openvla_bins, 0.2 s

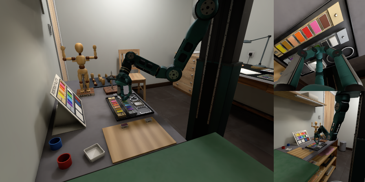R -78 43 902, 1 93 37, 60 -30 74, 0, tips 0 -6 153, 7 4 152, -7 4 152. Base. Camera 1215, -1 -93 -37

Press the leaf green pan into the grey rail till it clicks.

123 123 140 128 128 128 0 128 128 128 128 128 128 128 128 128 128 128 128
